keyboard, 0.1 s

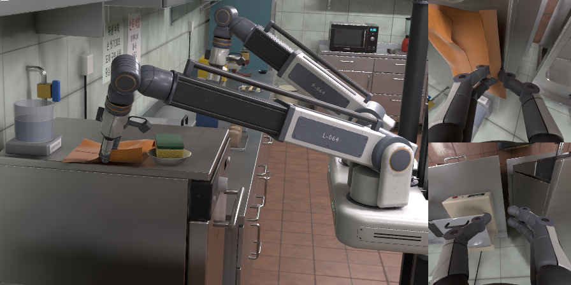R 14 380 2085, -12 99 2, -20 0 -98, 28, tips 0 -23 146, 12 22 147, -12 22 147. L -237 439 1515, -23 88 42, -10 41 -91, 0, tips 0 4 147, 12 -11 148, -12 -9 149. Camera 1632, 1 25 97, 100 -4 0

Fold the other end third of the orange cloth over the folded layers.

L> r2 w3 k4 index 0 1 0 middle 0 -2 0
